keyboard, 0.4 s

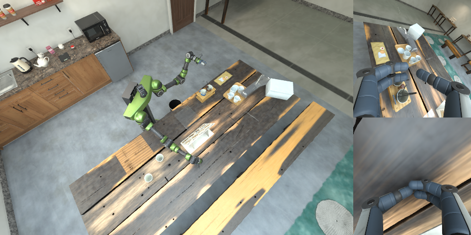R 143 1849 326, 0 100 0, -100 0 -6, 0, tips 0 -8 129, 12 3 129, -12 10 132. L 279 1319 1398, 86 51 -6, 16 -37 -92, 14, tips 0 16 129, 12 -15 131, -12 -15 131. Base. Camera 1850, -6 89 46, 100 6 0

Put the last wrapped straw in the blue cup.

R> a1 r42 s1 thumb 0 -3 3 index 0 2 2 middle 0 2 1
